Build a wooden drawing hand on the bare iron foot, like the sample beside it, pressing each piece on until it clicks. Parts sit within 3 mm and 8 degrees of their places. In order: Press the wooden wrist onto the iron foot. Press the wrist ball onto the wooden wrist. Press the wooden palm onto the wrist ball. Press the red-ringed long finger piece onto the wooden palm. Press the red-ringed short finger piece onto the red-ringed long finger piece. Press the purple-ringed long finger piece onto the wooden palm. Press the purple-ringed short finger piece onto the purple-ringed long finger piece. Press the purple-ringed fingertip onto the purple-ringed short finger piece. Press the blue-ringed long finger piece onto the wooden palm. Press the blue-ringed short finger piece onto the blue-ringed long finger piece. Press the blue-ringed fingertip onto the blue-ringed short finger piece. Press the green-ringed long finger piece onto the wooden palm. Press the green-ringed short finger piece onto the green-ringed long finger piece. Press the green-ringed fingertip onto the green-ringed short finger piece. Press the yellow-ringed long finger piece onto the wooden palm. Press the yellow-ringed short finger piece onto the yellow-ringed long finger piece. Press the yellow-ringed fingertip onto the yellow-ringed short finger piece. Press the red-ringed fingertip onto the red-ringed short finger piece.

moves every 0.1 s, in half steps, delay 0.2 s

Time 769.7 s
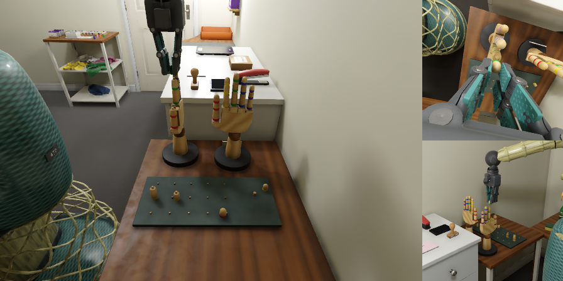C536 R474547393500600500600500496014e392460310

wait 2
R501502504
R500504506e508504498
R500506508e508504500
R502506508
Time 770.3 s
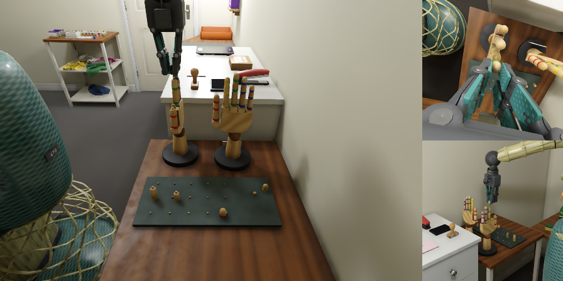C536 R474547393500600500600500496014e392460310

R502506506
R499510504
R498512501
R500512500
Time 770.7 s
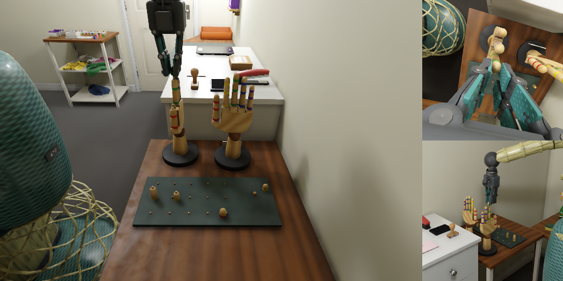C536 R475549395500600500600500496014e394460311

R500512500
R500512500
R500512500
R500512500
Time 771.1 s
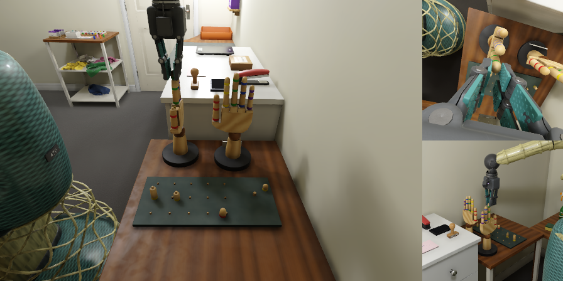C536 R475551395500600500600500496014e394461311

R500518500
R500522500
R502500501500500500500
R502500501
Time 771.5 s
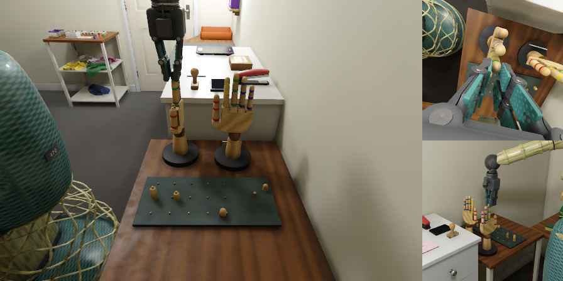C536 R474551395501600501600499496014e394460311

hold
hold
R500500500500500500500
hold
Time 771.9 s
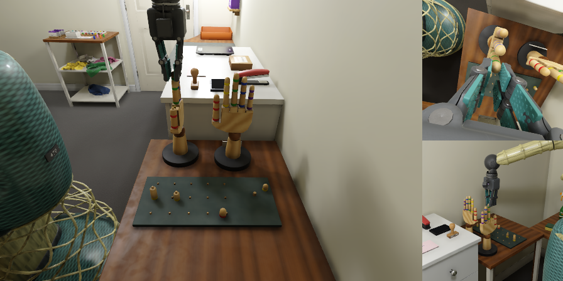C536 R475551395500600500600500496014e394460311

R500500500500500500510
hold
hold
hold
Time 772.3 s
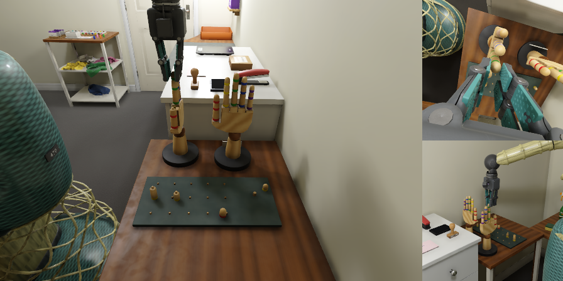C536 R475552395500600500600500497024e394460311

hold
R498492494
R498484486500500500505
R496474470
R494474454e481498460
R489502445e483502453
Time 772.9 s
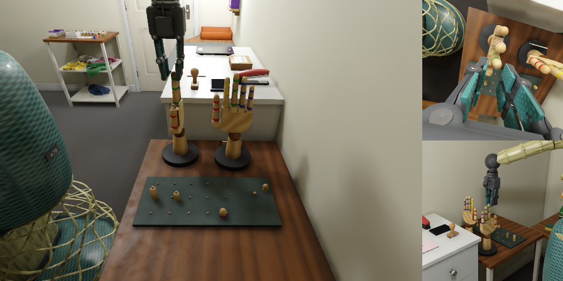C536 R475550393500600500600500496029e393460310

R486542442e490504455
R482576441e495506458
R479592437e497508459
R476598434e502512460
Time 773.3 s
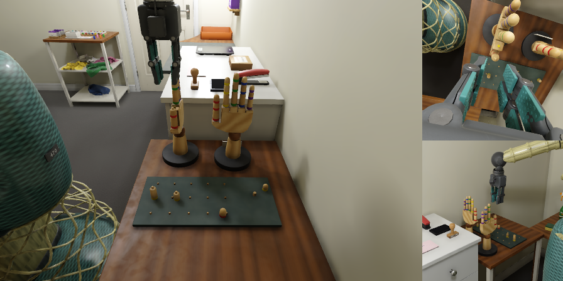C536 R472553381500600501600500496029e389461298

R476598434e504512462
R478598433e507512465
R478598435e509512471
R478598435e512514474
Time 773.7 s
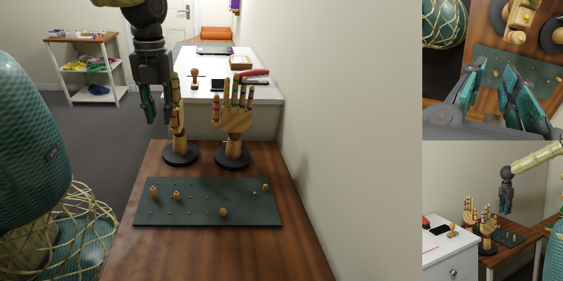C536 R468574366500600501600500497029e390463290

R477598438e517514477
R479590446e521512486
R485580459e524510498
R491560475e522510504
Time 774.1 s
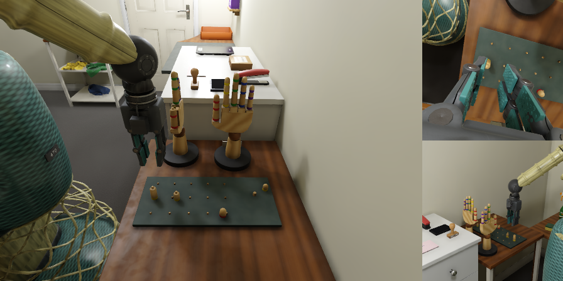C536 R464593354500600501600500496029e393466285

R495538489e519506509
R499518496e510502508
hold
hold
